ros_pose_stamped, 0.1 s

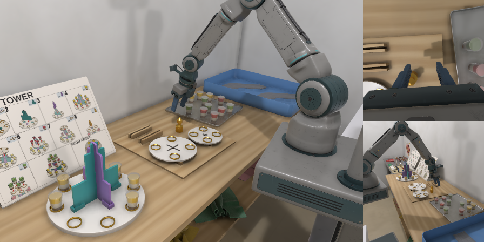R 615 -158 102, 29 -9 -95, -16 -99 4, 54. Camera 30 962 630, 41 -81 -43, -88 -47 6
pose: {position: {x: 0.6146, y: -0.1584, z: 0.1022}, orientation: {x: 0.986, y: -0.075, z: 0.149, w: 0.032}}
gripper: {position: 0.0542}

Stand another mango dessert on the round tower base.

pose: {position: {x: 0.6307, y: -0.2168, z: 0.1007}, orientation: {x: 0.981, y: -0.097, z: 0.164, w: 0.036}}
